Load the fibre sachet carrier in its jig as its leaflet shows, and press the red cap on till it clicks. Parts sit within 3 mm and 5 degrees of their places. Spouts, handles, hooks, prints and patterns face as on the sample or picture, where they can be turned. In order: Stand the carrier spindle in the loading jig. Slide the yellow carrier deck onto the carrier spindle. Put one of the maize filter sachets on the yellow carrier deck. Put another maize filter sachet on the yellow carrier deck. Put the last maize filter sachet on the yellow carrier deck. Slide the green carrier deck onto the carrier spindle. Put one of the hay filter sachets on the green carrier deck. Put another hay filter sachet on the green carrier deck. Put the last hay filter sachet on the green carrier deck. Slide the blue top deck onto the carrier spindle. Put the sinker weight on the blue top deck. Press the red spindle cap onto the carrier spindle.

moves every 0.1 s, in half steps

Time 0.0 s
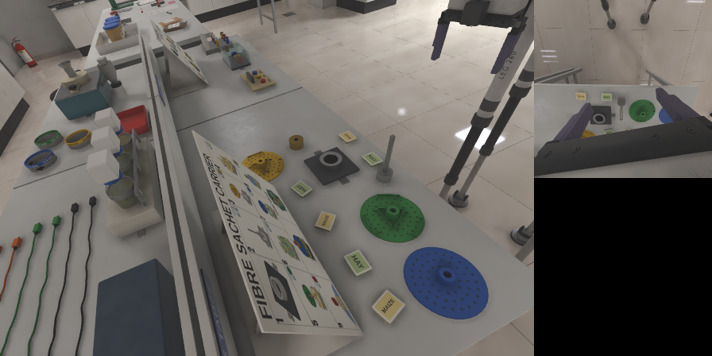C544 R597571393500600500559499419110e656539329

hold
B503502498
B511508491
B522517482
B533525474
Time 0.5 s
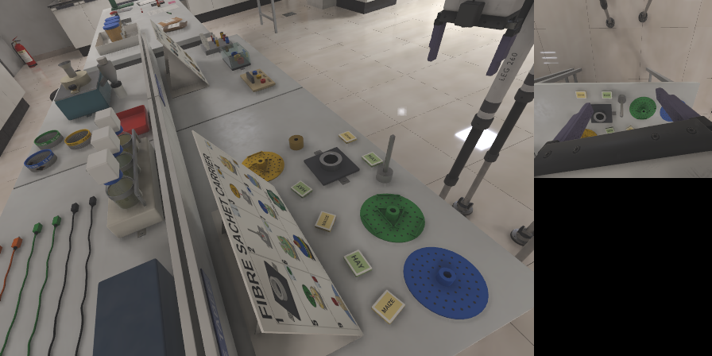C544 R593571390500600499556499417110e651539326

B542531468
B548534464
B551536461
B551536461
B549534462
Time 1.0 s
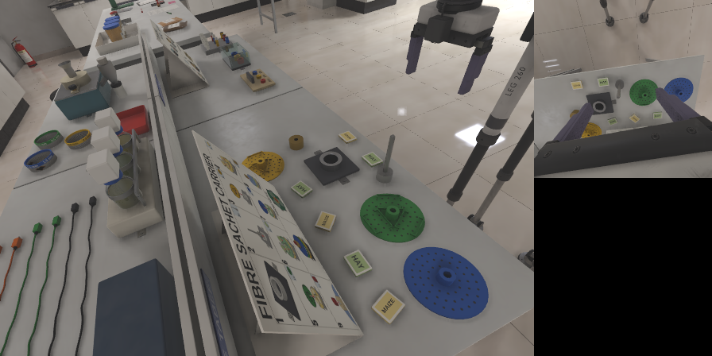C544 R576571379500600499544499410110e625539308

B543531467
B535525473
B525518480
B514510488
hold
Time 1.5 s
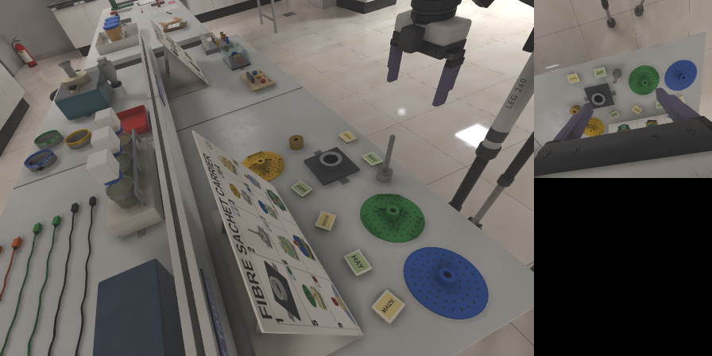C544 R565571374500600500537499407110e606539298

hold
hold
hold
hold
hold
hold
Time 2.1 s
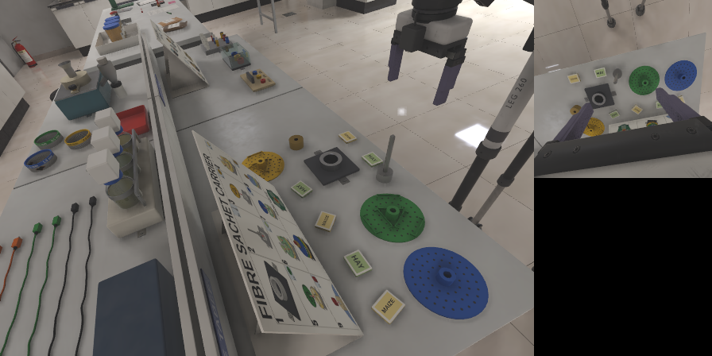C544 R565571374500600499537499407110e606539298

E503501
E510505
E516508
hold
hold
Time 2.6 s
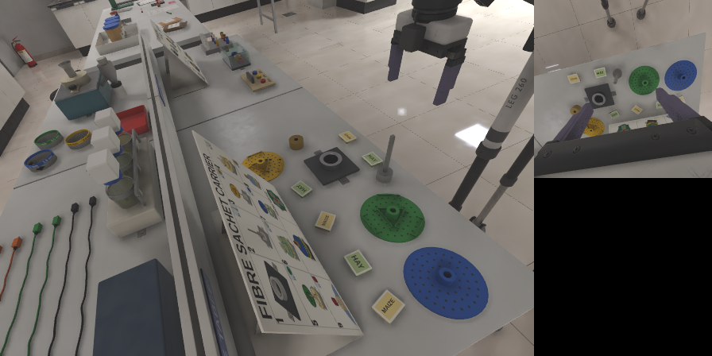C544 R565571374500600499537499407110e606539298

hold
hold
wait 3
R499504504500500500460
R497510507500498500460
R491526517500492500460
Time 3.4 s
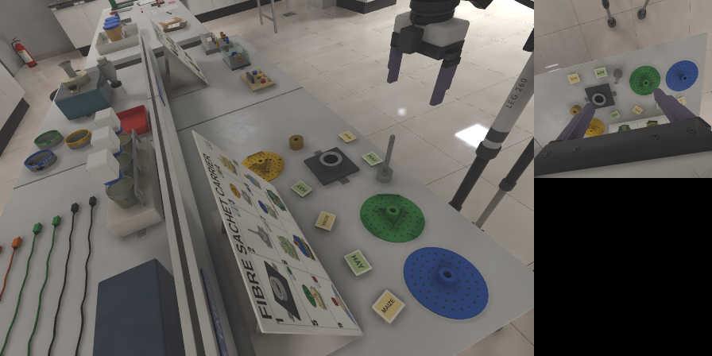C544 R565573375500600499538499408096e605539298

R487542524500486500460
R490554522500480500472
R493562515502476500500
R497570507502474500500
R497572504500476500500
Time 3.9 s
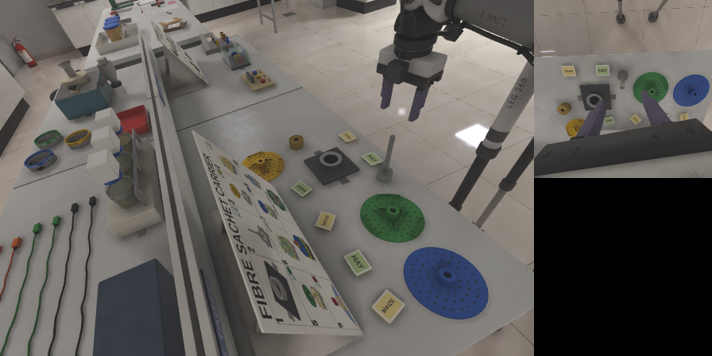C544 R563589379500600500556500417061e602542299

R498558502500486500500
R500538502
R500520500
hold
hold
hold
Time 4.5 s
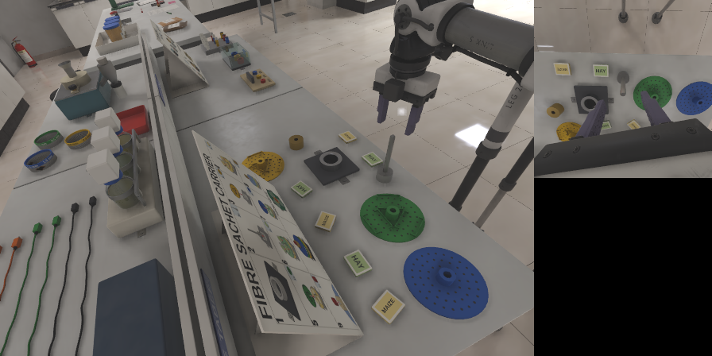C544 R563596380500600500559500419061e602545298

R500518500500500500465
R500540500
R500556500
R500558500500500502500
R500546500
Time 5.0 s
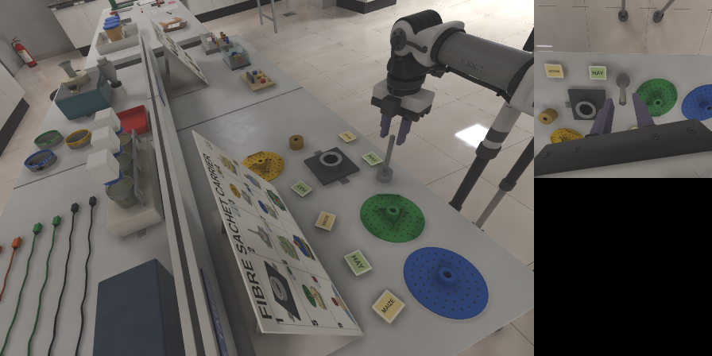C544 R563607379500600500559500419026e601550298

R500530500
R502514500
R502504502
hold
hold
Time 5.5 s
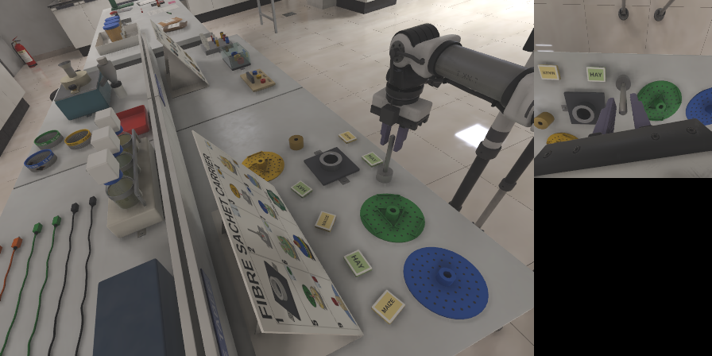C544 R563611380499600500559500419026e600552297

R498500500500500500474
hold
hold
hold
hold
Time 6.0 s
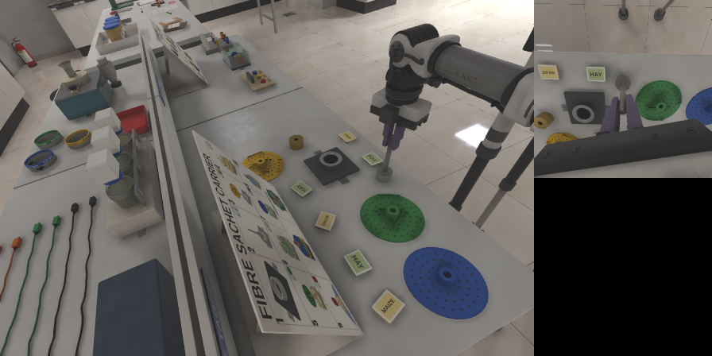C544 R563611380500600500559500419012e600552297

hold
R500498500
R500482500
R500462500500498500500
R493438505500490500500
R482422511500482500500
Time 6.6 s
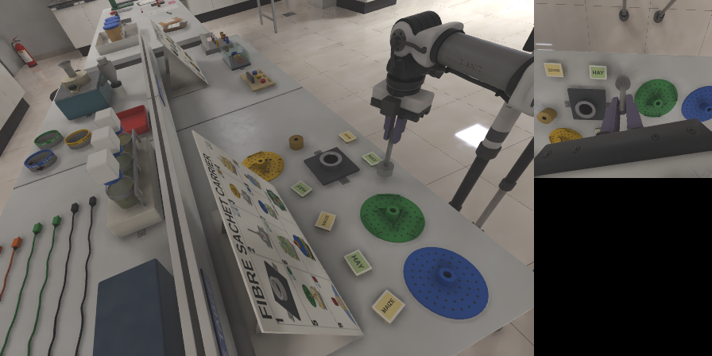C544 R562604380500600500562500421012e601548298

R459430523502474500500
R438450535500468500500
R418468545500464500500
R409478552500460502500
R409486552502462502500
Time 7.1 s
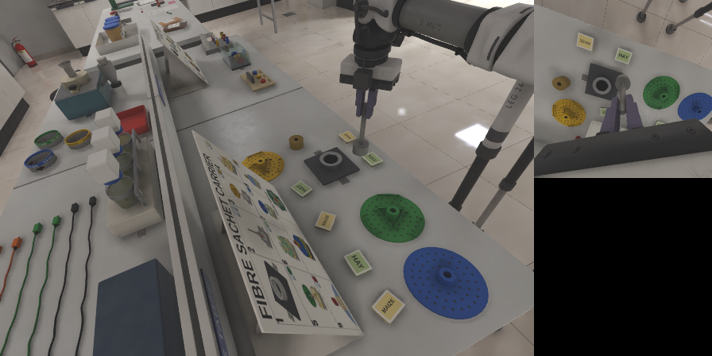C544 R545591389500600500582500443012e589539311

R415496549502466500500
R436518536500476500500
R459538523500486502500
R480542510
R493534503
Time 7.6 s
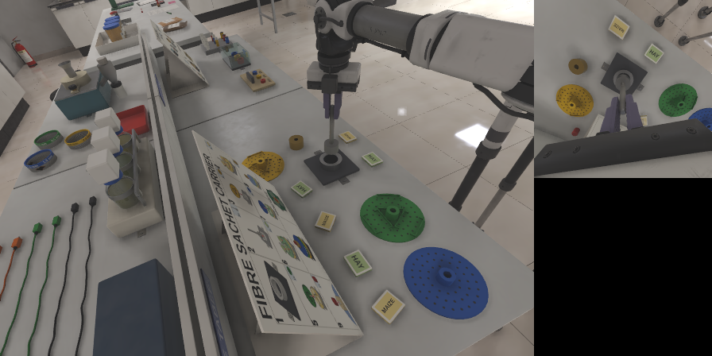C544 R530597397499600500592501460012e579540321

R500518500
R502506500
hold
hold
R499504496
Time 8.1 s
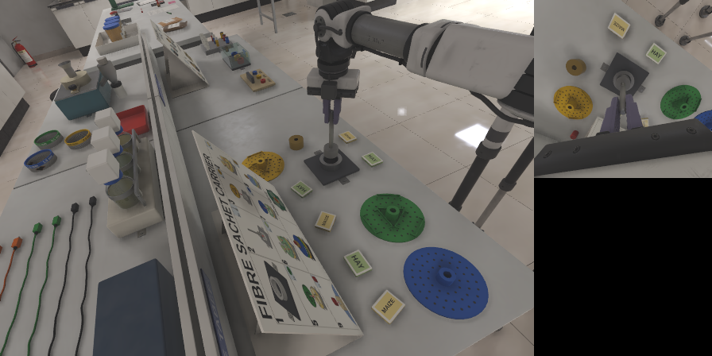C544 R530600398499600500592501460012e579541321

R500510492
R499516494
R501518496
R500518500
R500518500
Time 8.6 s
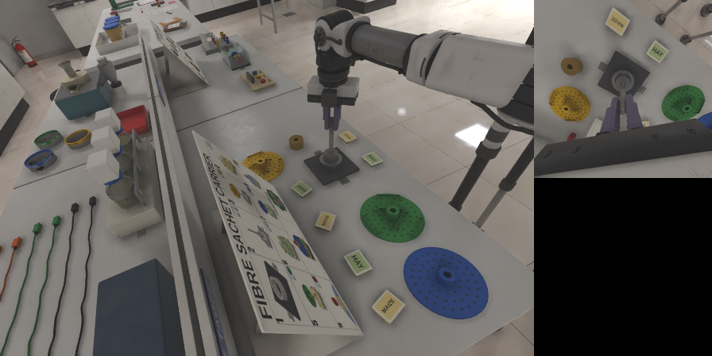C544 R529605396499600500592501460012e579543320

R500518500
R500516500
R500508500
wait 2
R500500500500500500540
R500500500500500500540
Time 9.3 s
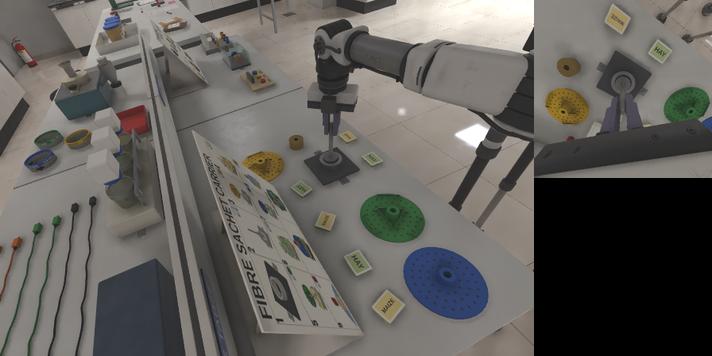C544 R529608396499600500591501460012e578545320

R500500500500500500540
R500500500500500500540
R500500500500500500540
R502500500500500500536
hold
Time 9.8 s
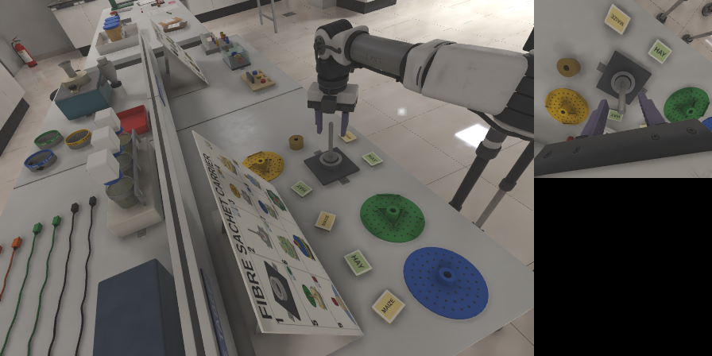C544 R530608396499600500591501460054e578545320

hold
hold
hold
R498496500
R500476500
R500452500
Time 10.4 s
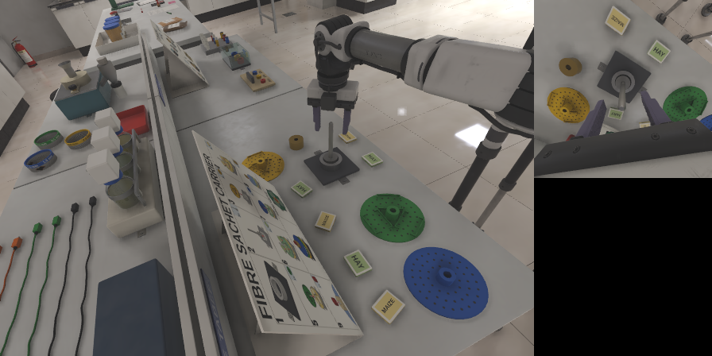C544 R530605396499600500591501460061e578544320

R498436500502496498500
R494432501505492497500
R481434504507488497500
R466444508509484496500
R445470512513478494500
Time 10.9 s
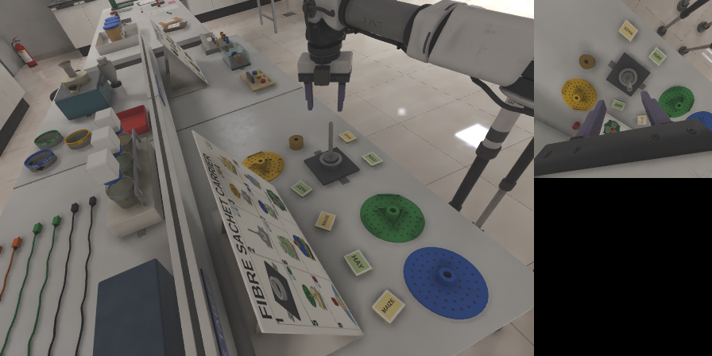C544 R524588398501600506595501470061e579539322

R428500515515472495500
R415524518519468496500
R408536521521464496500
R404540520523460498500
R402542522524458501500
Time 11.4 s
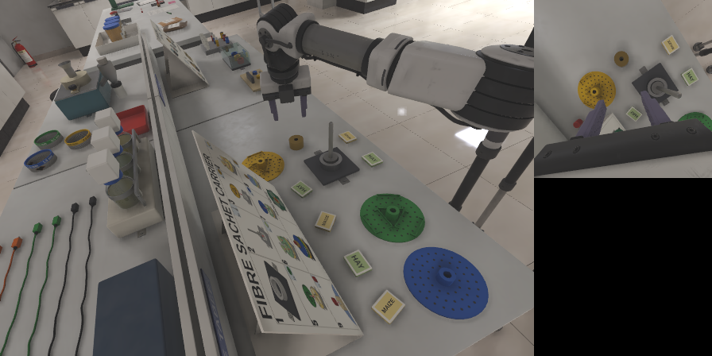C544 R501595402500597525600500502061e571547330

R402546522524460503500
R404552520524460503500
R415568516522464504500
R430582513519468506500
R453588509513476505500
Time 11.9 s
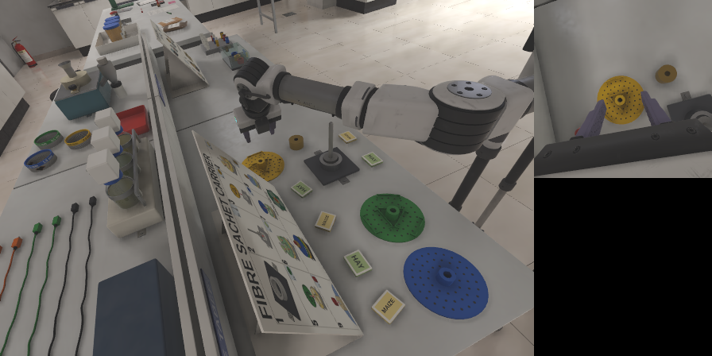C544 R479612407487590541594499533061e565562337

R475586503507484503500
R489566502504492503500
R496544501
R500520500
R502508500
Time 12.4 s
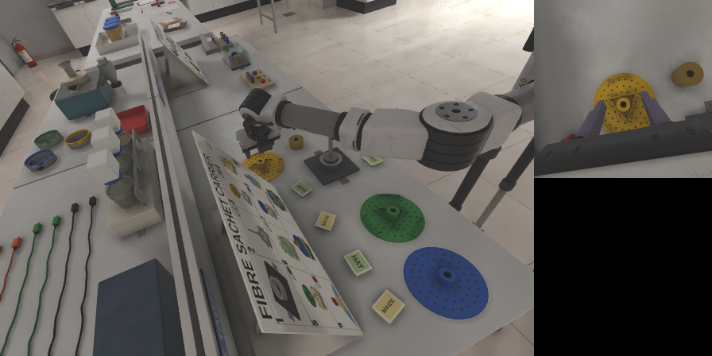C544 R477625407483589542593500538061e565570337

R500500500
hold
R500502500500500502481
R499512496
R495524493498498502500
R495534493498498502500
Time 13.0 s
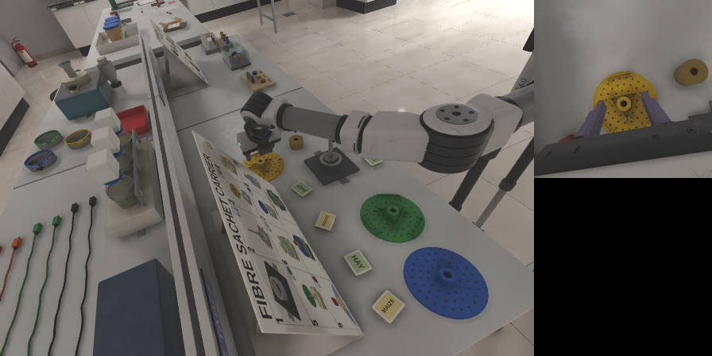C544 R476628406482589541592501538058e565571336

R499536496498500502500
R500532498498500502500
R498522500
R500510500
hold
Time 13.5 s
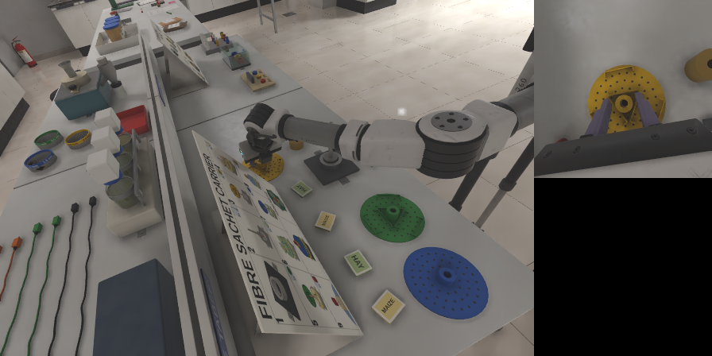C544 R476635406481590540592502538042e565574337

R500500500
hold
R500500500500500500460
R500500500500500500460
R500500500500500500460
R500500500500500500464
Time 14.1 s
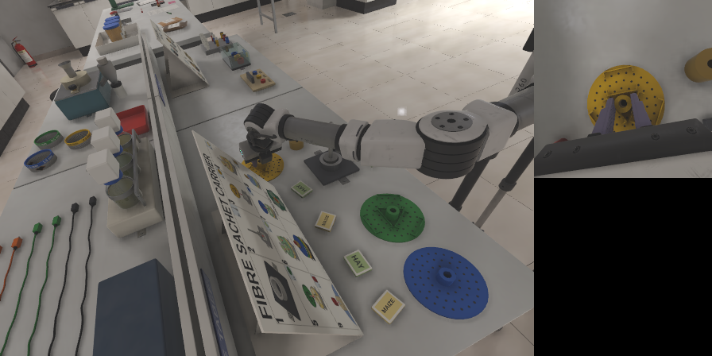C544 R476635406481590540592502538027e565574337

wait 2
R500498500
R500484500
R500464500
R502438498500496500500
R502416498500492500500
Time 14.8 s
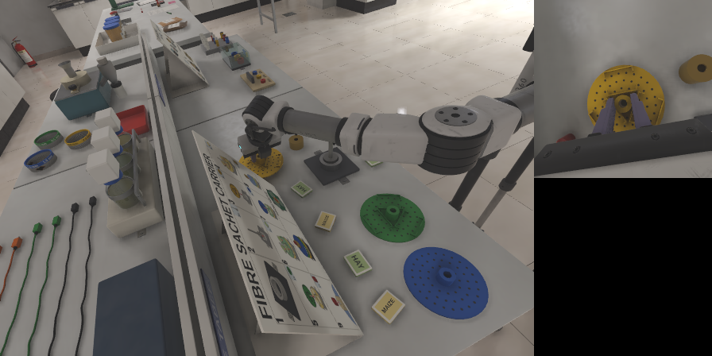C544 R476628406481590540592502539027e565570336

R507396497500488500500
R513386498502482498500
R523386496502478498500
R536394493500476498500
R557414491500476500500
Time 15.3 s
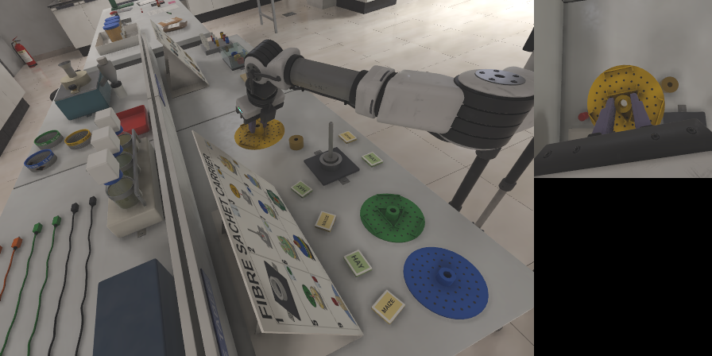C544 R481599405474589537584502555027e569553330

R574438488500476500500
R591456485500476498500
R603468481500476498500e569438440
R612474481500476498500e567462438
R614476481500478498500e562484441
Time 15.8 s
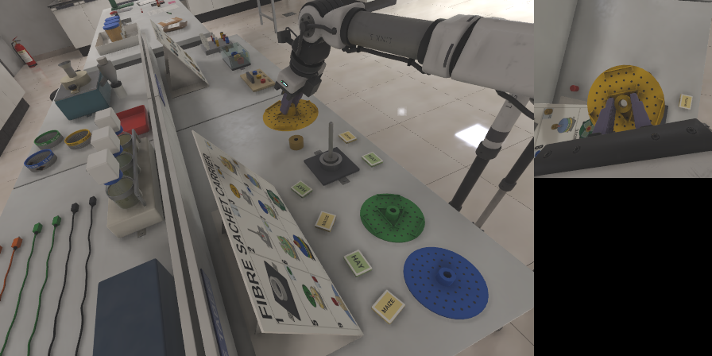C544 R506587401467589530569501572027e585539315

R605484482502482498500e551510445
R593494483500486500500e546512454
R569514489500492500500
R546534495
R521538498
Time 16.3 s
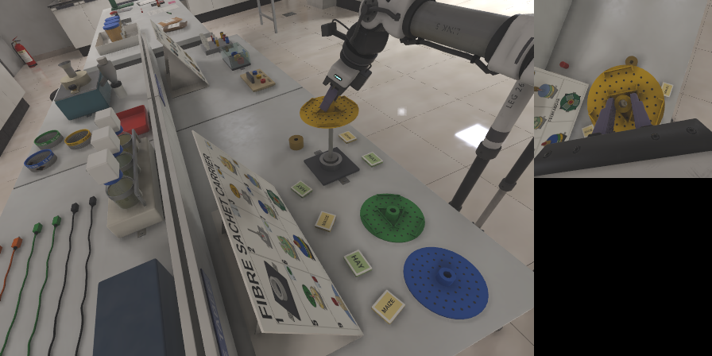C544 R528588398463589527561501579027e596540304

R506532499
R500520500
hold
R500500500
hold
R500500500
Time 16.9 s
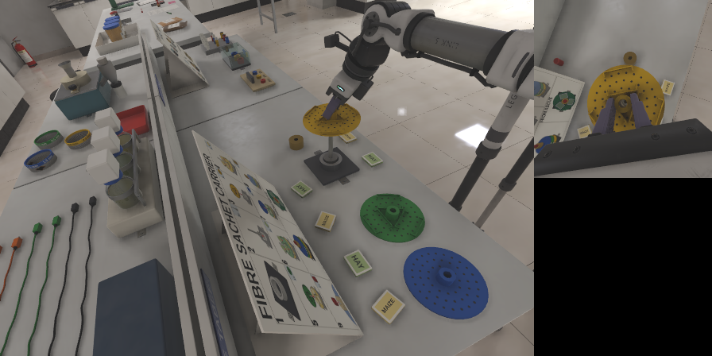C544 R528593397464589528561500579027e596542304

R500506502500498500500
R502514502
R502518502
R500518502
R500520500
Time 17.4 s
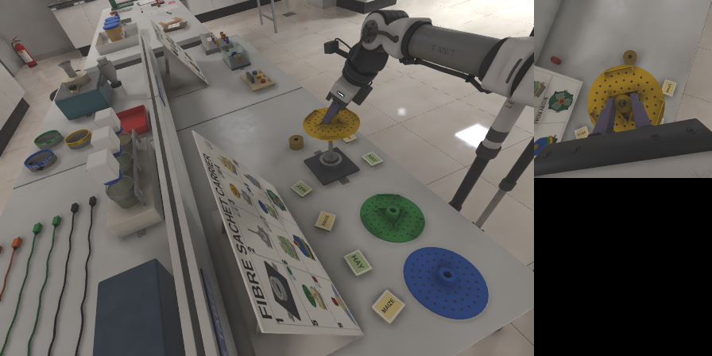C544 R528597398464589527560500580027e595543304

R500522500
R500524500
R500528500
R500544500
R498560500
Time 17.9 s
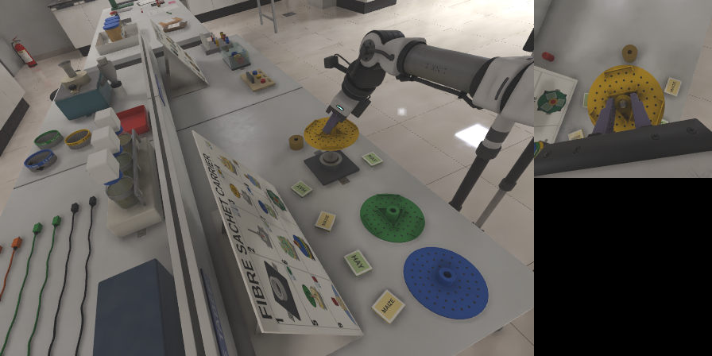C544 R528606398464589527560500580027e594546303

R498574500
R500578500
R500566500
R500550500
R500534500
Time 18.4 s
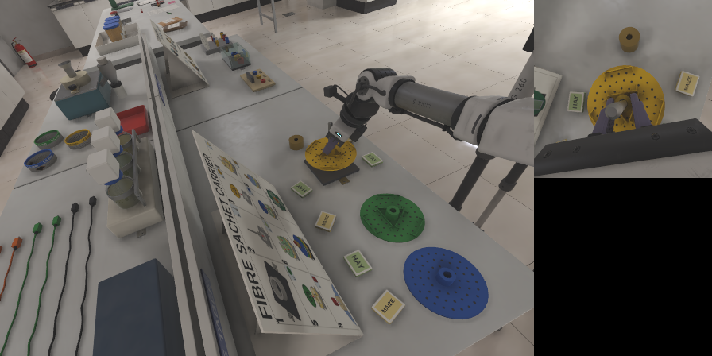C544 R529623398464589527561500580027e591555303

R500522500
R498510500
R498504500
hold
hold
R500500500500500500534
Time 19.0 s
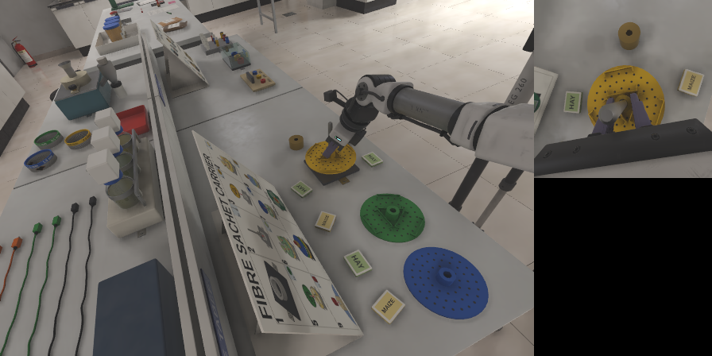C544 R529625398464589527561500580027e591556303

hold
hold
hold
hold
hold
R500496500
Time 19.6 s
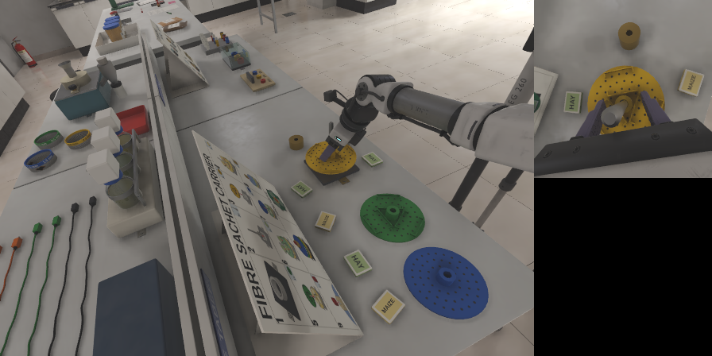C544 R529625398464589527561500580061e591556303

R500482500
R503466496
R512456482498498498500
R522454459495496493500
R536468428490496488500
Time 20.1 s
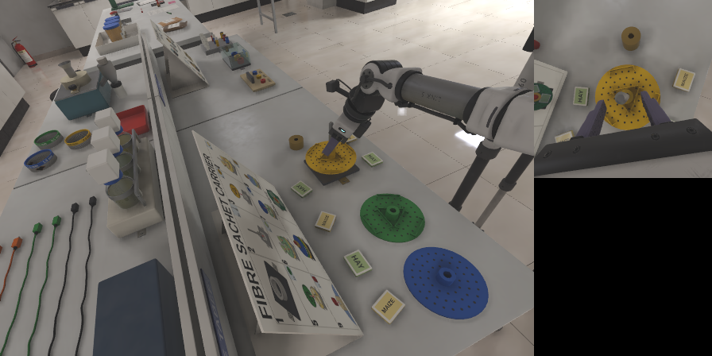C544 R531617394465590525559500581061e595551301

R545486403487494483500
R538500389486492477500
R520506386485490475500
R486510391483490474500
R454512401483490474500
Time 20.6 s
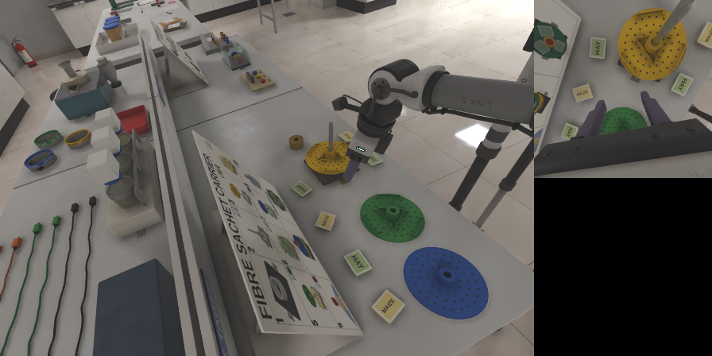C544 R537616366482598511553500585061e609546294

R429516417485490475500
R418524429488492477500
R428542449491494484500
R447556467494496491500
R470554484497498495500
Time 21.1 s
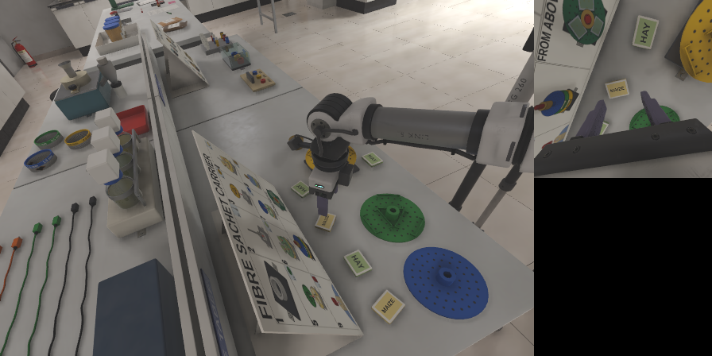C544 R519624349499600501547499588061e595550301

R487542493
R498522500
hold
R500500500
hold
R500502500
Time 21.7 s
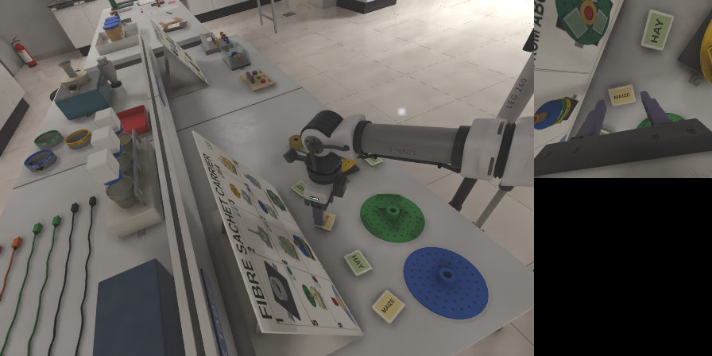C544 R518630348500600500547500588061e594553302

R501512496
R503522494
R503530494
R503532496
R502528498
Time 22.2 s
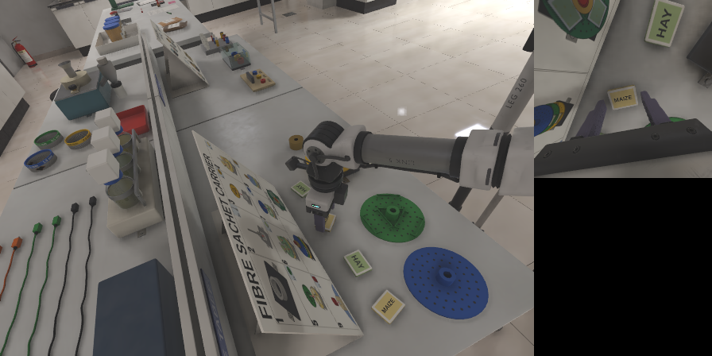C544 R519636347500600500547500588061e594556301

R500520500
R500510500
hold
hold
R500500500500500500478
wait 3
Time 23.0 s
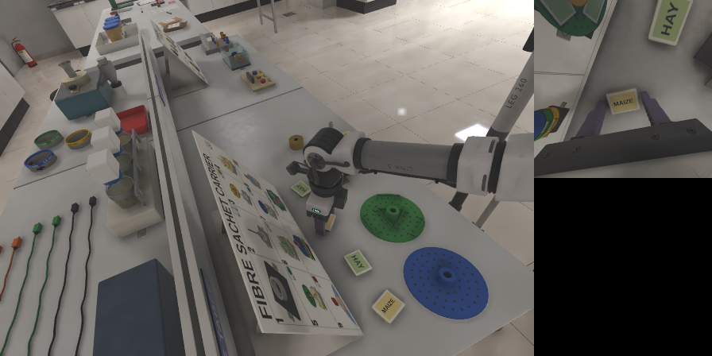C544 R519638347500600500547500588061e593557301

hold
hold
R500498500
R500482500
R502464500500504500500
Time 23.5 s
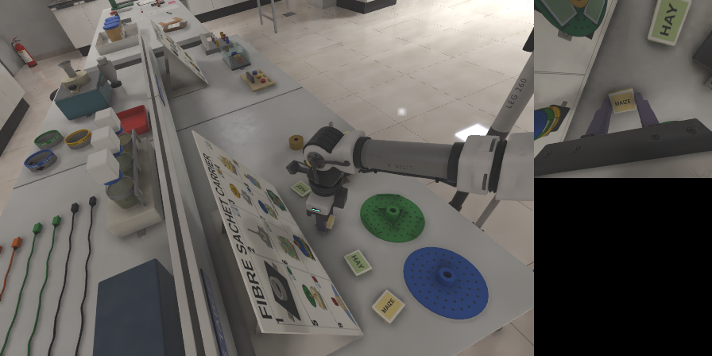C544 R519637347500600500547500588041e594556301

R503438507498518500500
R504424519500536502500
R509428538500552500500
R514444556500562500500
R516462572500568500500
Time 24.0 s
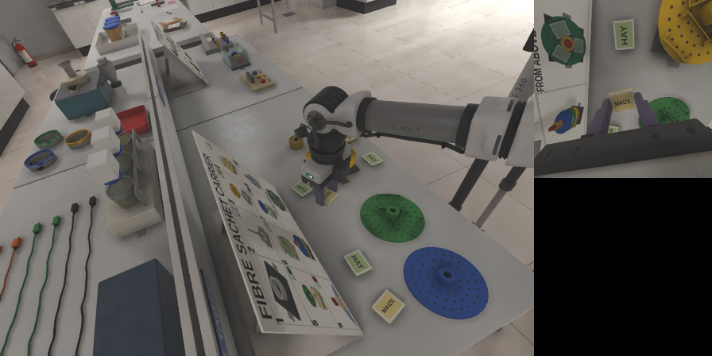C544 R520620354500600500575500566041e594549303

R519476579500570500500
R521484581500572500500
R521488581500570500500
R519490583500564500500
R519496581500556500500
